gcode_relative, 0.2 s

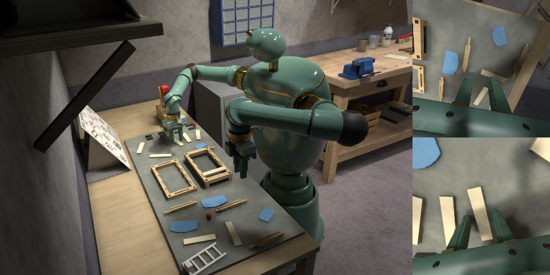R 482 -291 30, 0 0 -100, 97 23 0, 38. L 461 310 198, 0 0 -100, 1 100 0, 27. Base. Camera 852 991 763, -33 -81 -48, -91 41 -7

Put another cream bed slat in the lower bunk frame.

T1 G91 G1 X0.0 Y0.2 Z-3.2
